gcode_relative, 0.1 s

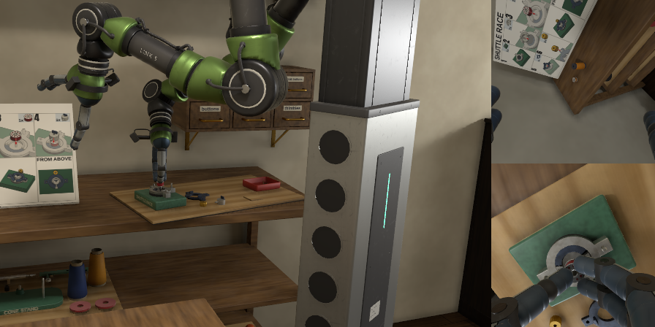R 531 -80 85, 0 0 -100, 76 -64 0, 1, tips 0 -9 145, 12 9 146, -12 10 146. L 451 301 310, 77 0 -64, -64 0 -77, 126, tips 0 75 145, 12 -74 147, -12 -74 147. Base. Camera -605 1053 512, 58 -78 -23, -80 -60 5

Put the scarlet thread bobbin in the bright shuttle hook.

T1 G91 G1 X0.7 Y0.2 Z-0.1 A0.0 B0.0 C0.0 S0.6
